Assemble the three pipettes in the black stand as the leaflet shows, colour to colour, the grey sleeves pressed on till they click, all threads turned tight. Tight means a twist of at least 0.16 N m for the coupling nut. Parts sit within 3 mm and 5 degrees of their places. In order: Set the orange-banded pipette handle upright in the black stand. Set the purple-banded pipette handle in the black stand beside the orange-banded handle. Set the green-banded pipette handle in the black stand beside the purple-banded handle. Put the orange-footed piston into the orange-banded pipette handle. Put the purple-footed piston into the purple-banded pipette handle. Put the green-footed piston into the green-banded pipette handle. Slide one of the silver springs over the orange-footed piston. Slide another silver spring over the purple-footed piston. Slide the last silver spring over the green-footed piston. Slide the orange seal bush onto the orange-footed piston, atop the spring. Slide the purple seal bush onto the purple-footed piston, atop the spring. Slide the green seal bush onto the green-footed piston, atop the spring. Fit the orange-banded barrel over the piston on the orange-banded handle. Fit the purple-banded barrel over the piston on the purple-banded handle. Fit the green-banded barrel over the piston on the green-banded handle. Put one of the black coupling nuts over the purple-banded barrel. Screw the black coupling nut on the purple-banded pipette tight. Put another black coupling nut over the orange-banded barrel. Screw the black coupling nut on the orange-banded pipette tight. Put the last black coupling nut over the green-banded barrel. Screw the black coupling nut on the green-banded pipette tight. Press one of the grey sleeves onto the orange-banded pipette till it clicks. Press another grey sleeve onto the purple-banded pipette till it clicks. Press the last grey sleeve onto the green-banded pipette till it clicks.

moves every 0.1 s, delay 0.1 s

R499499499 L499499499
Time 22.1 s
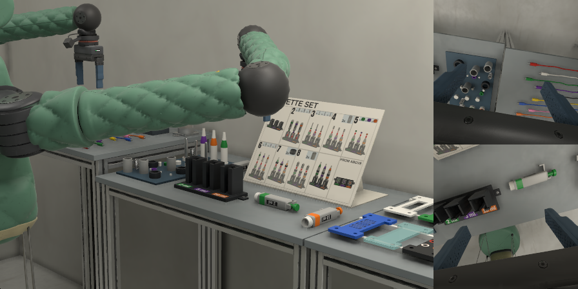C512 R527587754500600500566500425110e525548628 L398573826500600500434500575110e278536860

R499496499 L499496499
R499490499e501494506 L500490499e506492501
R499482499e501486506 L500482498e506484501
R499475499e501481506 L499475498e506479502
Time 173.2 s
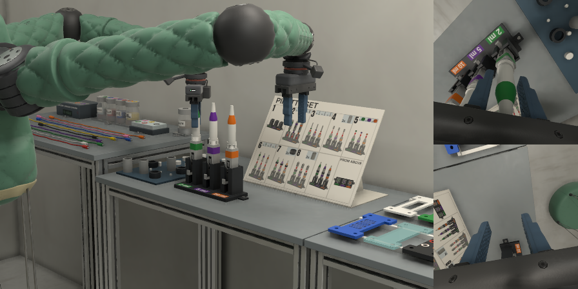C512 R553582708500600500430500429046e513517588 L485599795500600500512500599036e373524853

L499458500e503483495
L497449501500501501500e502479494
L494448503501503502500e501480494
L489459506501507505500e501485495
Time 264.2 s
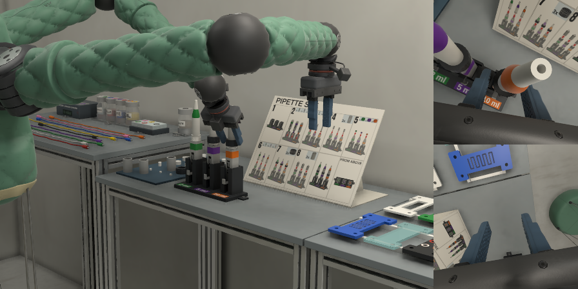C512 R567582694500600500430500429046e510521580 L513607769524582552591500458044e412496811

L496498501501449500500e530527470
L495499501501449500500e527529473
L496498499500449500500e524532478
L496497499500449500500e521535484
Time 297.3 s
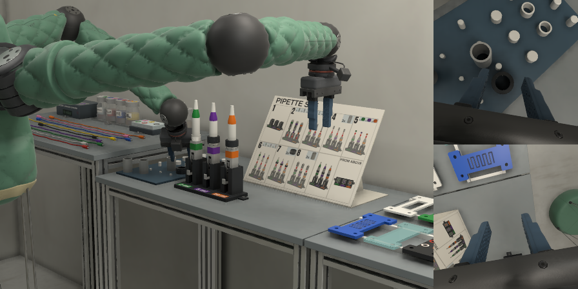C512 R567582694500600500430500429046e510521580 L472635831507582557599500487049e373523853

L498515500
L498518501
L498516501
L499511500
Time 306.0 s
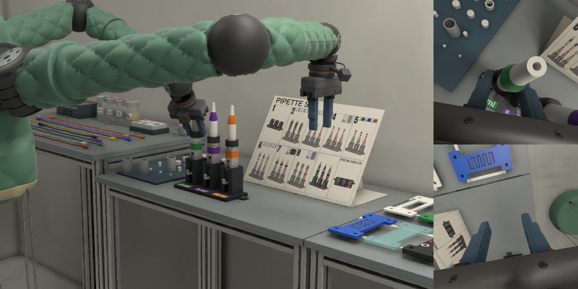C512 R567582694500600500430500429046e510521580 L485606796521582553593500463037e384515845

hold
L499499500500507501500
L500499500500517501500
L499499500500532501500e477498514
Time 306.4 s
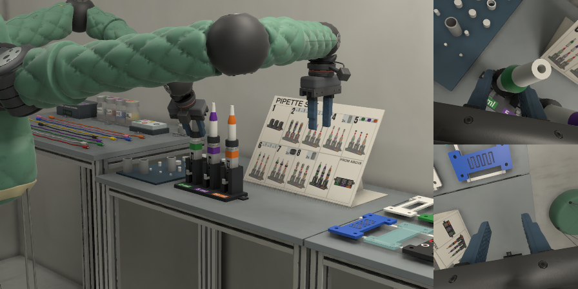C512 R567582694500600500430500429046e510521580 L486606796525582552591500458037e382515846

L499499499500545500500
L499499499500552500500
L499499499501553500500e458501521
L499499499501548500500
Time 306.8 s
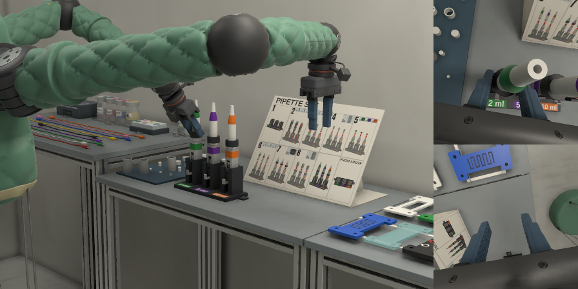C512 R567582694500600500430500429046e510521580 L486606796551582527548499412037e364514855

L499499498501544500500
L499499498501539501500e489478498
L498499499501534500500
L498499499501528500510
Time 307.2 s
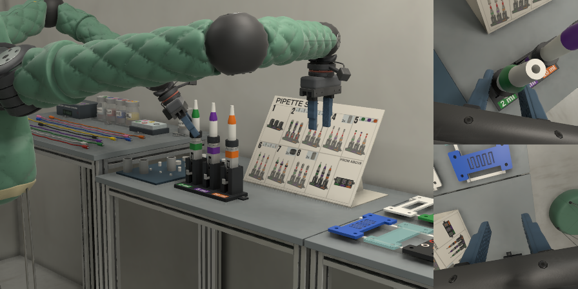C512 R567582694500600500430500429046e510521580 L486606795557582497494500400037e356509857

L498498500500519499508
hold
hold
hold
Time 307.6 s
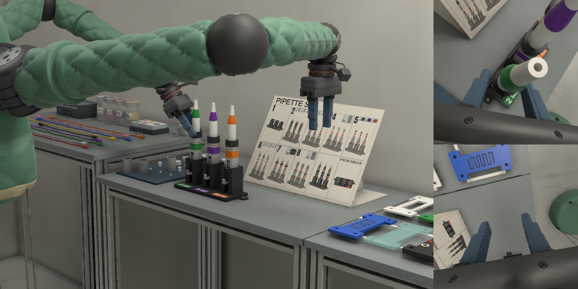C512 R567582694500600500430500429046e510521580 L486606795555582481467500406045e353507857

L499499500501493500500
L499499500501483500500
L499499499500473500500e512520502
L499499501500465500500e512547509
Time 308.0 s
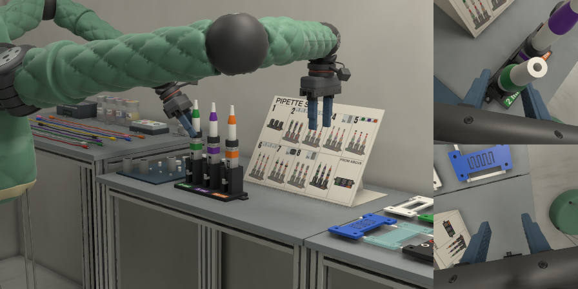C512 R567582694500600500430500429046e510521580 L486606795557582490482501402045e355508857

L498500503500460500500e518545506
L498499504500455500500
L498498501500451499500
L498499500500448500500e553504476
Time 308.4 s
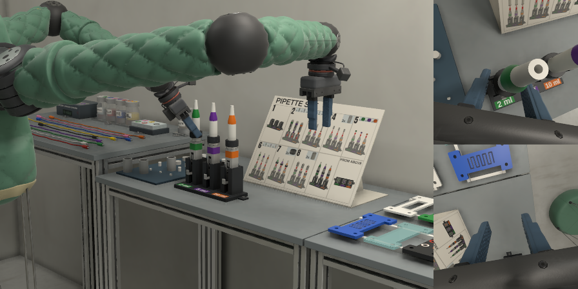C512 R567582694500600500430500429046e510521580 L486607796552582524541500409045e366520856

L498499500500447500500
L497498500501456500500
L496499501501469500487
L496498502500483500500
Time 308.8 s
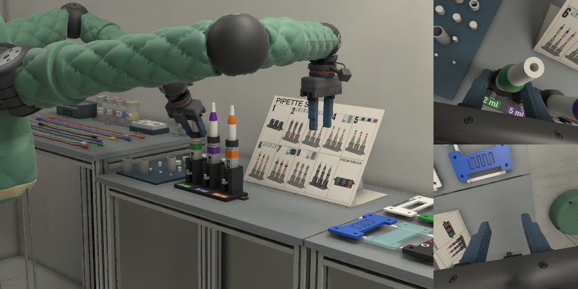C512 R567583694500600501430500429046e510521580 L486607796529582550587500450045e380521849

hold
hold
L498498500501501501500
L499499499501509501494
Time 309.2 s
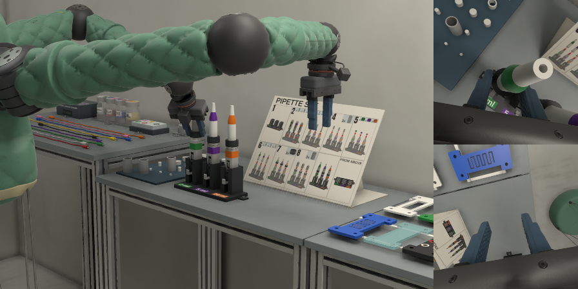C512 R567582694500600500430500429046e510521580 L485606797521582553593499464037e383522847

L500499499501520501500e490497506
L499499500500535501500
L499499500500547501500
L499499499500552500500e456501523
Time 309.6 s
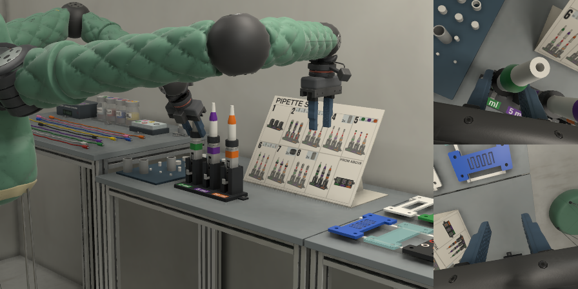C512 R567582694500600501430500429046e510521580 L486607796534582546580500440037e377520851

L499499499500553500500
L499498499501547500500
L499498499501541500500
L499499498501537500500e488483500
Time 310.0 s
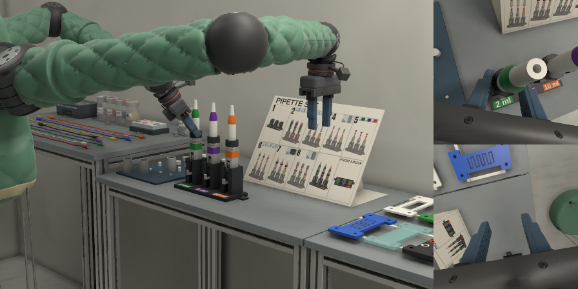C512 R567582694500600500430500429046e510521580 L486607795557582507514499401037e355519860

L499498499501533500500
L499498500501528500500
L498498500501518499500
hold
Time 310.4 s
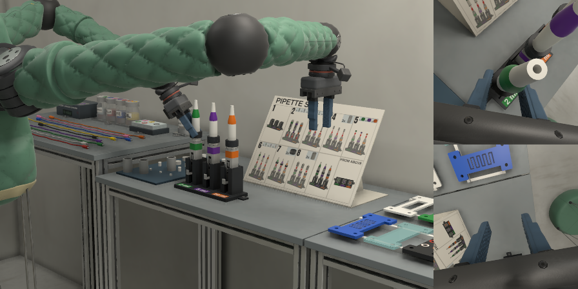C512 R567583694500600500430500429046e510522580 L486607795555582485473500404037e352514860

hold
hold
L499498501501500500510
L499498501501500500507
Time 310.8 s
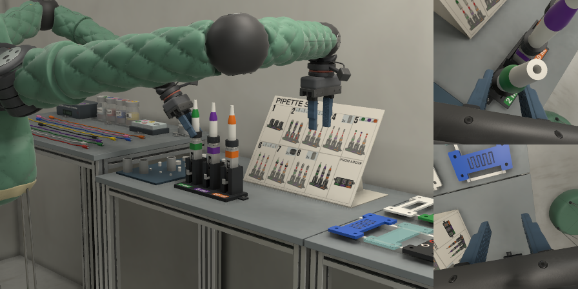C512 R567582694500600500430500429046e510521580 L486607795554582481467500406037e351514860

hold
hold
hold
L498499499500493500500e510497496
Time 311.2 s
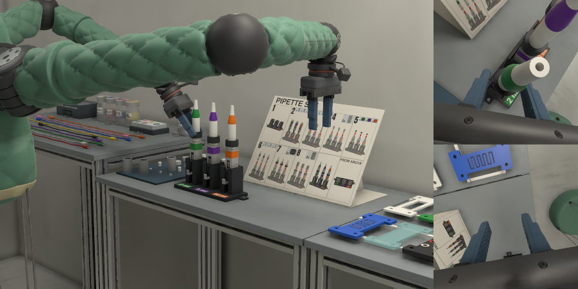C512 R567582694500600500430500429046e510521580 L486606795554582481467500406044e351514860

L498499500500483500500
L499499500500473500500e513518500
L499499501500467500500e514546505
L498500502500462500500e519544503
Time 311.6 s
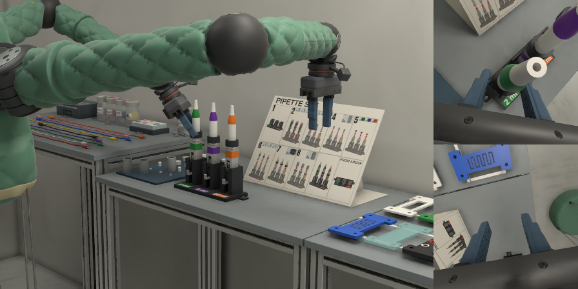C512 R567582694500600500430500429046e510521580 L486606795557582493488500401044e353515859

L498499504500456500500
L499498502501451499500
L498498500501448500500
L498498499500447500500e556506473
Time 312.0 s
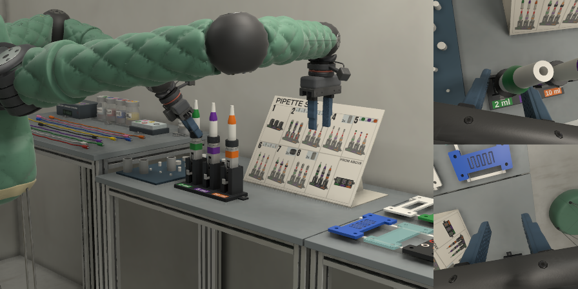C512 R567582694500600500430500429046e510521580 L486607796548582532556500417044e369527856

L497498500501456500500
L497498501501467500487
L496499501500481500500
hold
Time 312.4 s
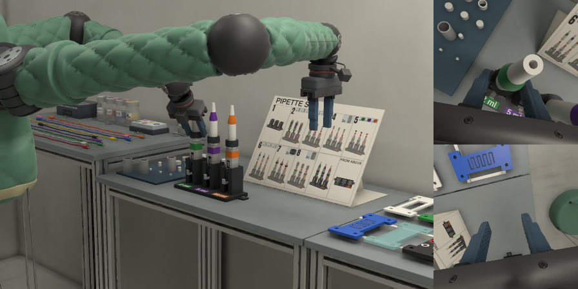C512 R567583694500600500430500429046e510521580 L486606796522582553592500461038e382528849

hold
hold
L499499500500508501500
L500499500500519501500
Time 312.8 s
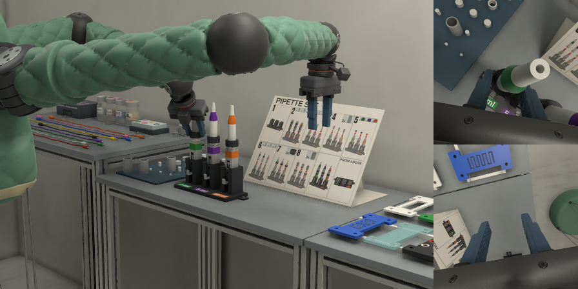C512 R567582694500600500430500429046e510521580 L485606796522582554593500463037e382528849

L499499500500534500500e474496514
L499499499500546500500
L499500499500552501500
L499500499500552501500
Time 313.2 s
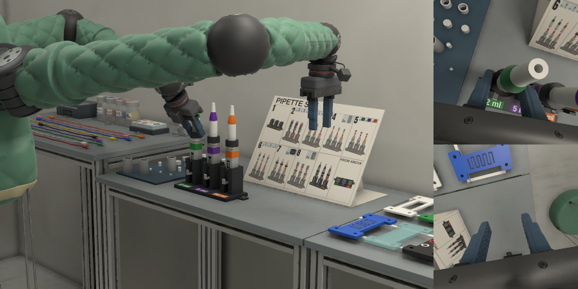C512 R567582694500600500430500429046e510521580 L486607796545582536562500422037e366526857

L499500499500549500500e463499515
L499500498501544500500
L499500498501540501500e487478501
L498499499501534500500
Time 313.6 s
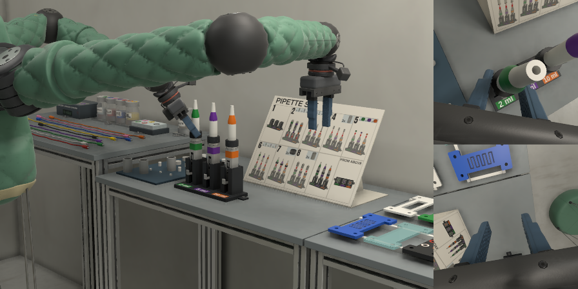C512 R567582694500600500430500429046e510521580 L486607795558582503505500400037e354525861

L498499500500527500510
L498499501500515500507
hold
hold
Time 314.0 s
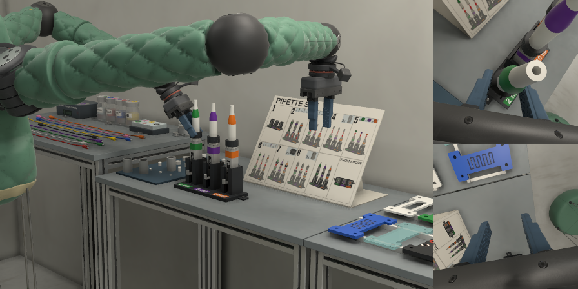C512 R567582694500600500430500429046e510521580 L486607795554582481467500406044e350520862

L499498499501498500500
L499498499501490500500
L499499500500480500500e511507498
L498499501500471500500e511530502
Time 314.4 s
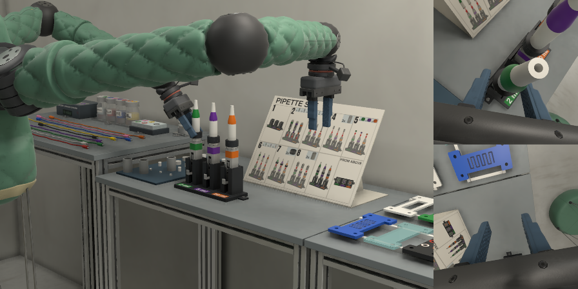C512 R567582694500600500430500429046e510521580 L486607795555582485473500404044e351519861

L498499502500464500500e517538501
L498499503500459499500
L499498502500453499500
L499499500500450500500
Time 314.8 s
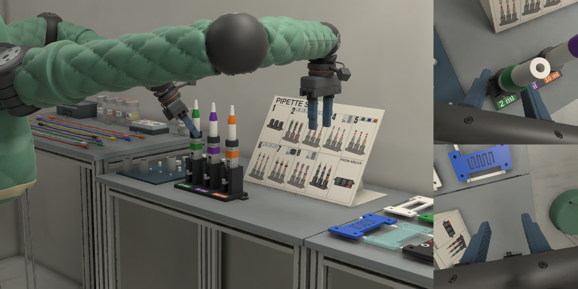C512 R567582694500600500430500429046e510521580 L486607796555582517530500405044e360530860

L498499500501448500500
L497499500501449500500e553506474
L497498501501460500500
L497498501500472500487
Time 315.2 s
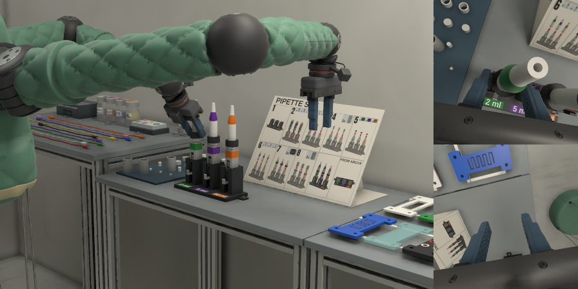C512 R567583694500600500430500429046e510521580 L486607796534582546581500441044e375531853

L497498501500486500500
hold
hold
L498499499500503500500
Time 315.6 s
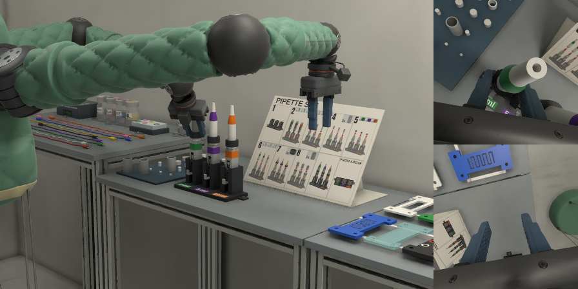C512 R567582694500600500430500429046e510521580 L485607797521582554593500464037e382532850

L499499499500512501494
L499499500500524501500
L499499500500538500500e469497517
L499499499500549500500
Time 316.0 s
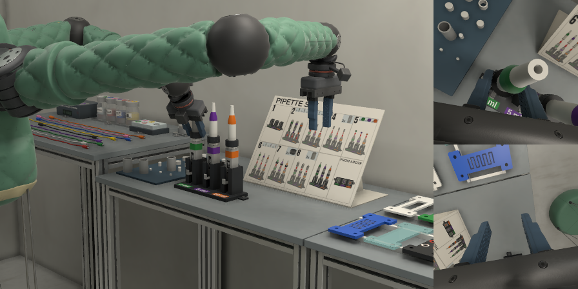C512 R567582694500600500430500429046e510521580 L486607796529582550586500449037e378531852

L499499499500552500500
L499499499500551501500
L499499498500548501500e466496513
L499499498500545500500e478481505
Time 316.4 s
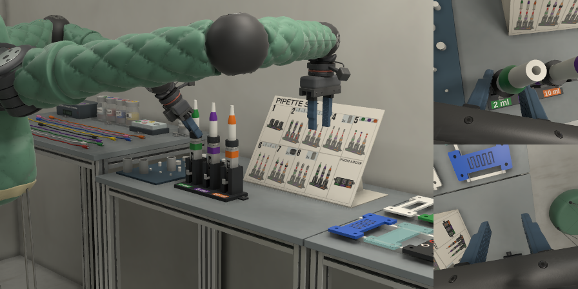C512 R567582694500600500430500429046e510521580 L486607796555582518531500405037e359530861

L498499499501539500500e490473499
L498499499501532500500
L498499500500521500510e500495499
L498498501500510500507
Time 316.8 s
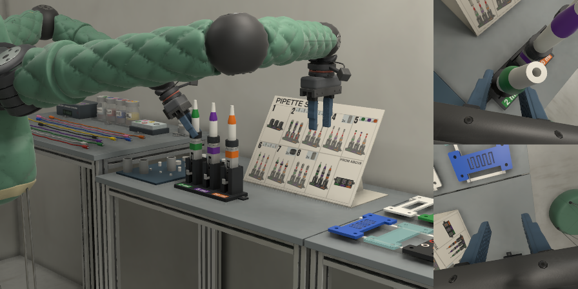C512 R567582694500600501430500429046e510521580 L486607795555582484471500404037e350522862

hold
L499498500
L499499500500495500500
L499499500500485500500
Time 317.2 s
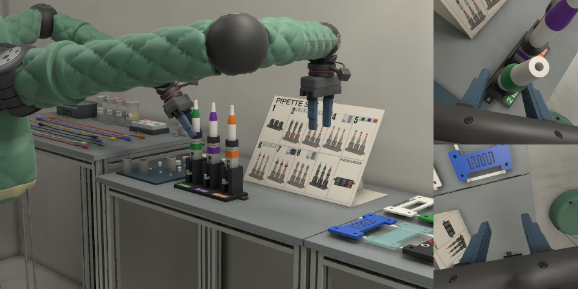C512 R567582694500600500430500429046e510521580 L486607795554582481467500406047e350521862

L498499500500475500500e512515499
L498499501500466500500e515535501
L498499502500461499500
L499499503500457499500
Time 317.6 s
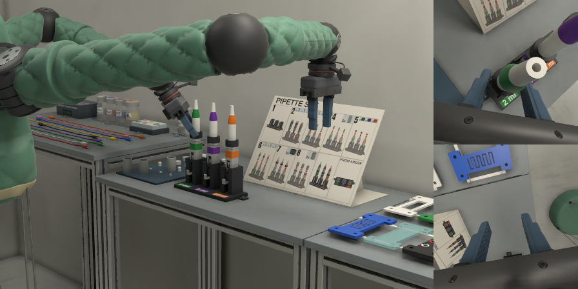C512 R567582694500600500430500429046e510521580 L486607795557582500499500400044e352527862

L499498501501452500500
L498499501501448500500
L498498501501447500500
L497498501500455500500
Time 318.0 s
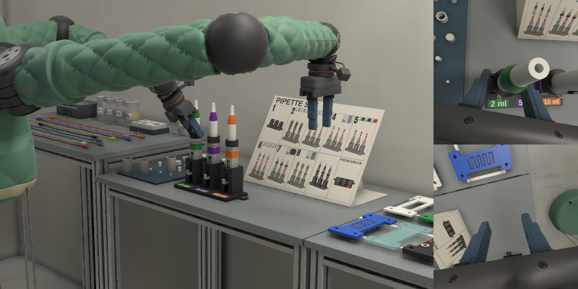C512 R567583694500600500430500429046e510521580 L486607796542582540569500428044e373532855

L496498500500465500500
L496499501501480500500
hold
L498498500
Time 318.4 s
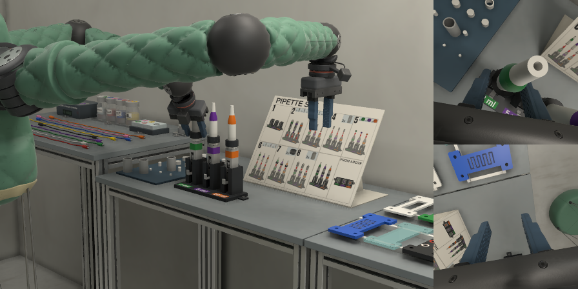C512 R567583694500600500430500429046e510521580 L485607797522582553593500463044e381534850

L499498500500500500500
L499498499500500500487
hold
L499499500
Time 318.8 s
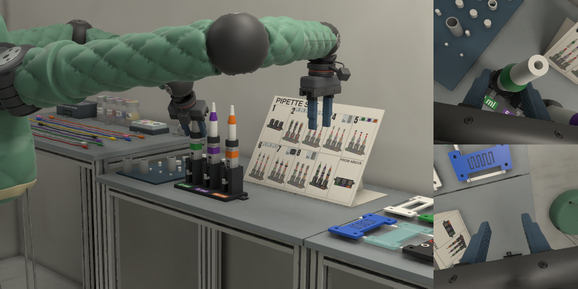C512 R567582694500600500430500429046e510521580 L485607796521582554593500464044e382534850

hold
hold
L499499501500507500500
L499499500500517500500e490499506
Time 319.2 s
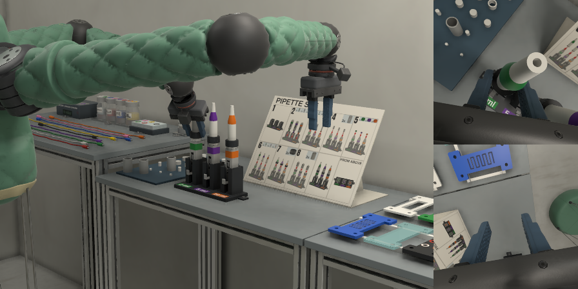C512 R567582694500600500430500429046e510521580 L485607796521582554593500463037e382534850

L500499500499531500500
L500500500499545500500e463497519
L499500500500552500500
L499500499500552500500
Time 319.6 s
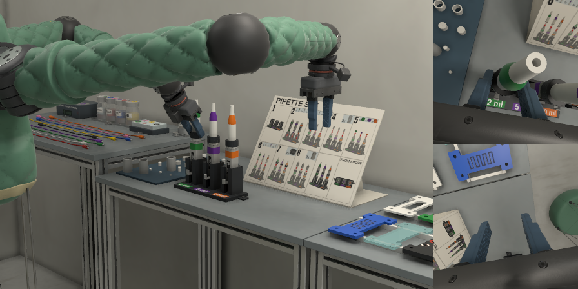C512 R567582694500600500430500429046e510521580 L486607796548582532556500417037e366531858

L499500499500550500500
L499500498500545500500e473495509
L499500498500541500500e486475501
L499499499500536500500
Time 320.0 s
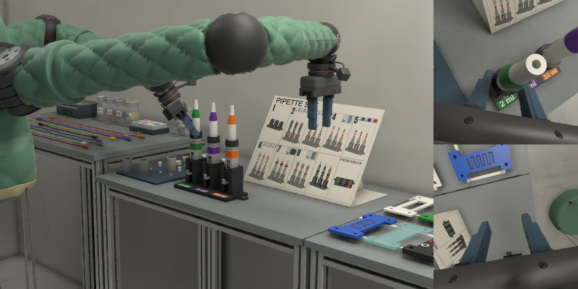C512 R567582694500600500430500429046e510521580 L486607795557582500499500400037e353530862

L499499500500527500510e497487499
L499499500500515500508
hold
hold
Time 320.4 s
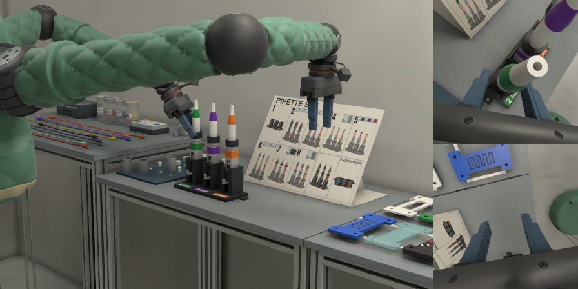C512 R567583694500600500430500429046e510521580 L486607795554582481467500406045e350523862

L498498500501499499500
L498498500501490500500
L498499500500480500500
L498499500500471500500e515515498
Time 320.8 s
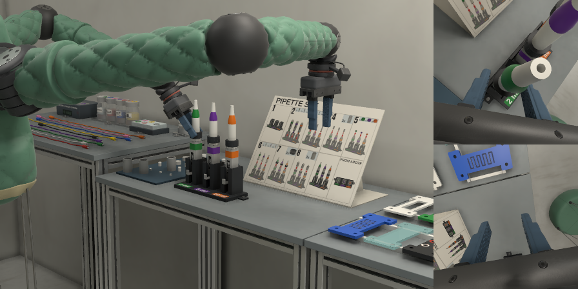C512 R567582694500600500430500429046e510521580 L486607795556582489481500402045e351522862

L499499502500465500500
L499499502500460500500
L499498502500455499500
L497499501500450500500
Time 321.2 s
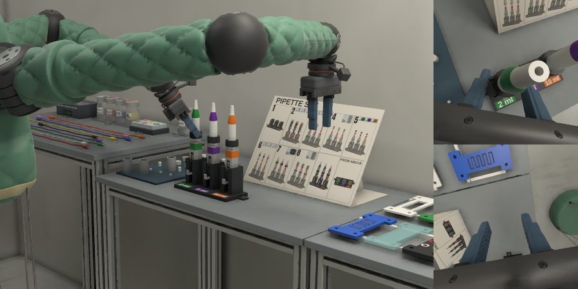C512 R567582694500600500430500429046e510521580 L486607796553582521536500407045e361527859

L497499501500447500500e556504474
L497499501501448500500
L497498500501459500500
L496498500500472500486
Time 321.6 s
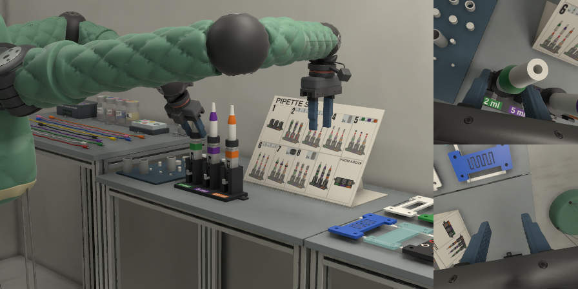C512 R567583694500600500430500429046e510521580 L486607796531582549585500447045e376527853

L496499501500486500500
hold
hold
hold
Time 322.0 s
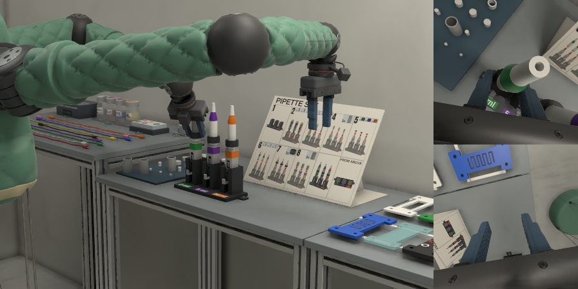C512 R567582694500600500430500429046e510521580 L485607797522582553593499463037e382529849

hold
L499498500500502501500
L499498500500510501500
L499498500500522500500
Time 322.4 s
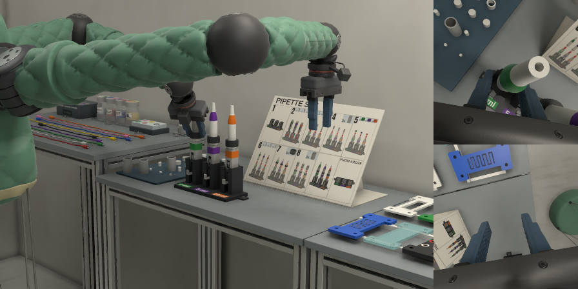C512 R567582694500600500430500429046e510521580 L485607796522582553592500461037e382529849

L499499499500537500500e469498518
L499499499499547500500
L499499499500553500500e454499522
L499499499500553500500
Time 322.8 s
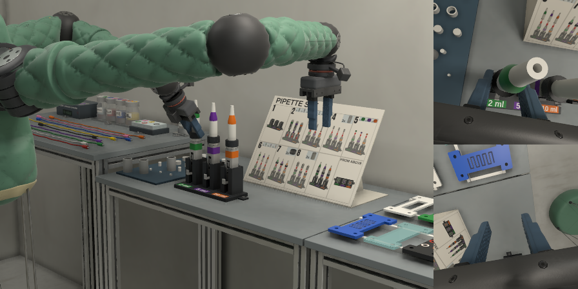C512 R567582694500600500430500429046e510521580 L486607796547582533558500419037e370527856

L499499498500549500500
L499499498500545500500e479487505
L499499498501539500500e491472498
L499499499501532500500
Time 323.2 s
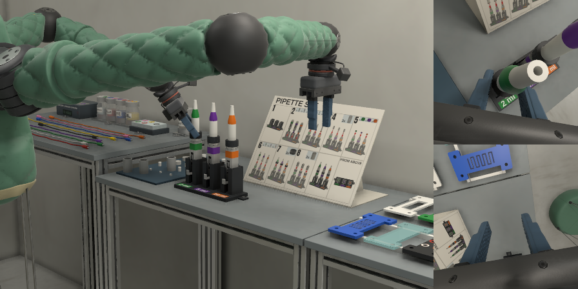C512 R567582694500600500430500429046e510521580 L486607795557582496493500400037e353524862

L499498500500522500510
L498498501500511500508
L498498501
hold
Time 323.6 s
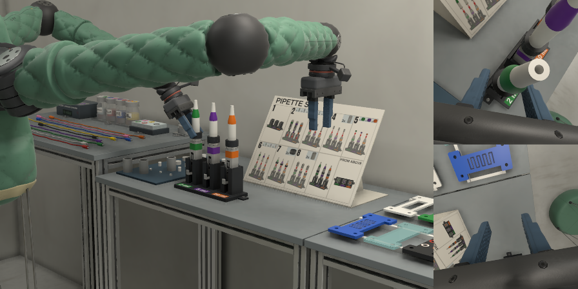C512 R567582694500600500430500429046e510521580 L486607795554582481467500406044e350519861

L498499500500495500500
L499499500500486500500
L499499500500476500500e513510498
L499499500500467500500e515531501
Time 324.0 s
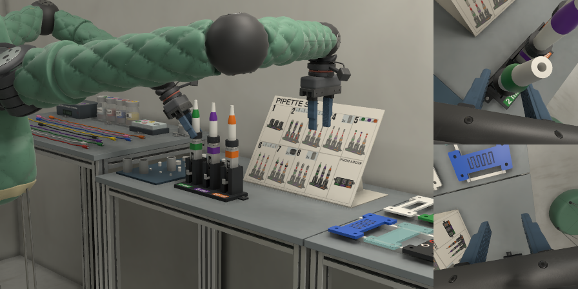C512 R567582694500600500430500429046e510521580 L486607795556582488480500402045e351518861

L498499502500462500500e521534499
L498499502500456499500
L499498502501453499500
L498499501501448500500
